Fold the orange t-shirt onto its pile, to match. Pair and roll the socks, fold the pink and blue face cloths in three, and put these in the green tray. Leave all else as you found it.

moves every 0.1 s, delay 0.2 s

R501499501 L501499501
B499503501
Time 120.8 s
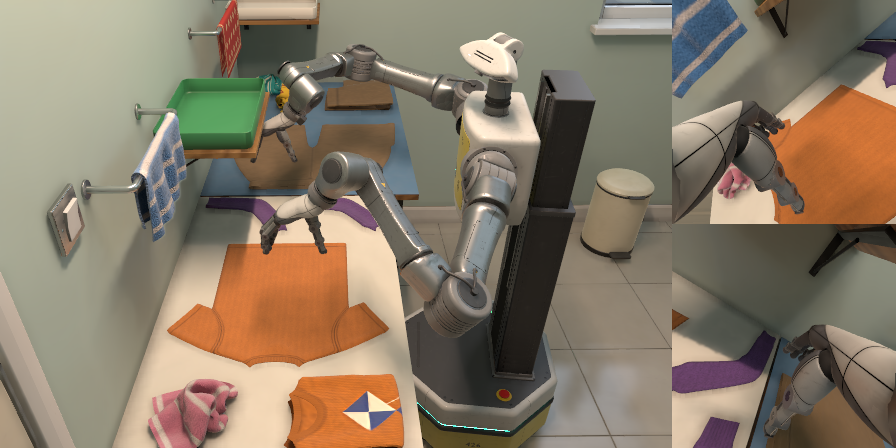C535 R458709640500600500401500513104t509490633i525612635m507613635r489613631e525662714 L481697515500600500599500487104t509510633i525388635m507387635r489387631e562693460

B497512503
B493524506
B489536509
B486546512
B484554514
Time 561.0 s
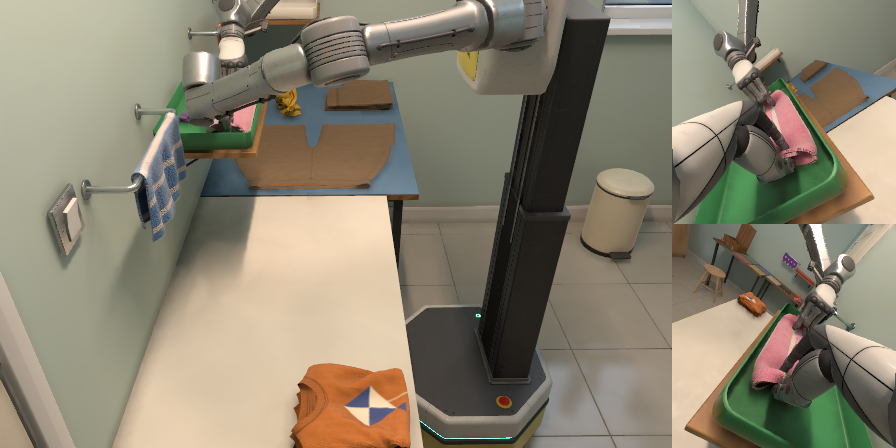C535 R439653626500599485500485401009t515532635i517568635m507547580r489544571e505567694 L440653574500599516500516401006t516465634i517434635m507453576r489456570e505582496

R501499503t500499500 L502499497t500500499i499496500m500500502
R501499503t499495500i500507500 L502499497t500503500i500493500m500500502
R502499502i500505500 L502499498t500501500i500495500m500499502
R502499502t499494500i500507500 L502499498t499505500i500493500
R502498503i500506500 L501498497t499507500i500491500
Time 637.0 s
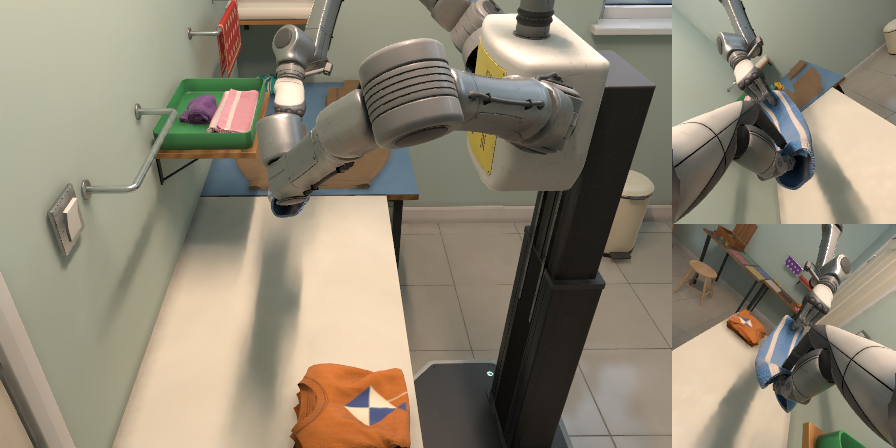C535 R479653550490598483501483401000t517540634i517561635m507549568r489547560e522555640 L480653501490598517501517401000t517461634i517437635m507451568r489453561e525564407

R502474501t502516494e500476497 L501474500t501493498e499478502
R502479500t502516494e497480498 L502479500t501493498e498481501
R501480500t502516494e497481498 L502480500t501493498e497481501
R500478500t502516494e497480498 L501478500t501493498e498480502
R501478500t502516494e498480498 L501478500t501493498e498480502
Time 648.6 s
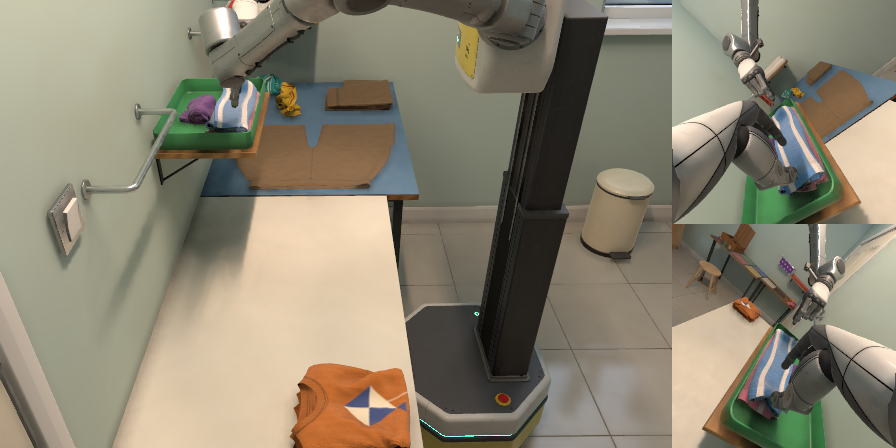C535 R448629632490598483500482402024t514523634i516579635m507547580r489544571e515548707 L449629569489598517501517401023t514477634i516421635m507453580r489457572e515549491

R520493504 L520494497
L508497499
hold
hold
hold
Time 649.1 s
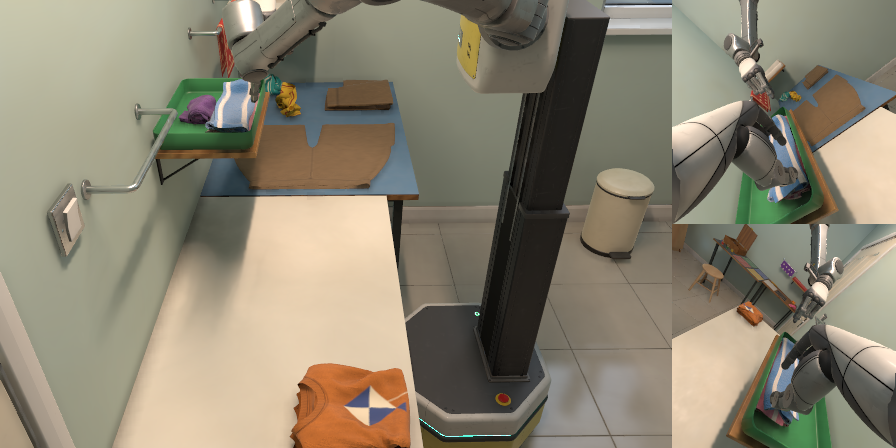C535 R458626634490598482501482402024t514523634i516579635m507547580r489544571e523544715 L459626567489598517501517401024t514477634i516421635m507453580r489457572e522544485

hold
hold
R504498501 L504498500
R503498500
hold
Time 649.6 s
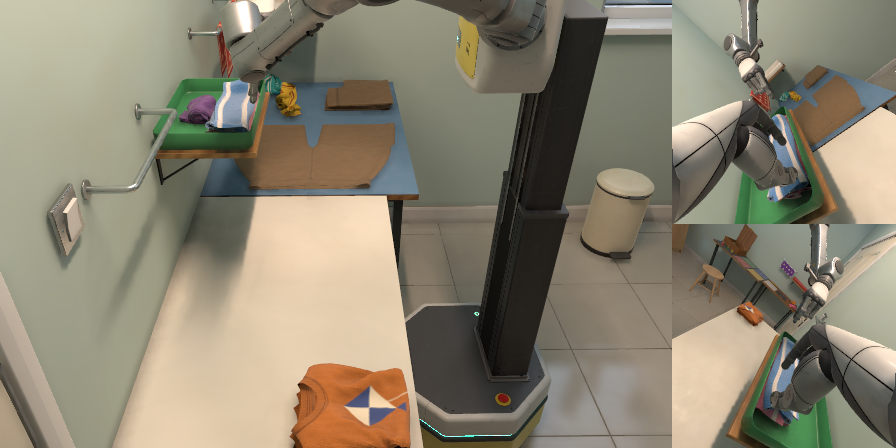C535 R458626634490598482501482402024t514523634i516579635m507547580r489544571e522544715 L459626567490598517501517401024t514477634i516421635m507453580r489457572e522544485

hold
R501500500
R497501498t501503500i500498500
R487504494
R478508490t501508499i501493499m500500498r500500498
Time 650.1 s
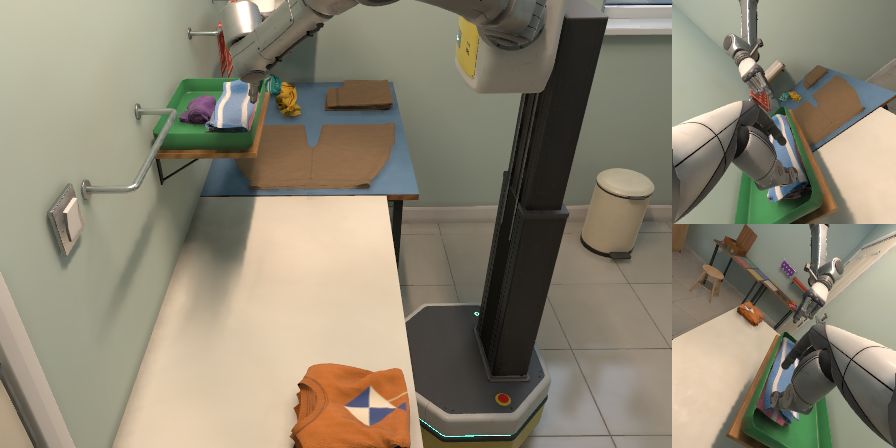C535 R458626634490598482501482402024t514523634i516579635m507547580r489544571e523544715 L459627567490598517501517401024t514477634i516421635m507453580r489457572e522544485

R475509488t500502500i500498500m499500500r500499500
R477511489t501503500i500497500m500500501r500500501
R481514492t500502501i499498501r500500501
R485518495t501503500i500497500
R486518496t501504500i500496500
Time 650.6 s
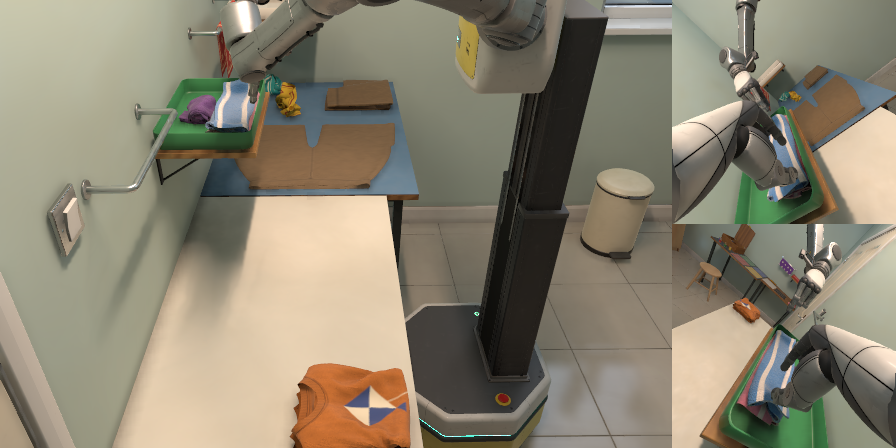C535 R446631629491598482501482402016t515528634i517575635m507547580r489543571e515549707 L458627567490598517501517401024t514477634i516421635m507453580r489457572e522544485

R489515497t501505500i500495500
R494507498
Rt500501500i500498500
Rt501507498i501492498m500500498r500500499
Rt500500499i500498500m499500500r501500500
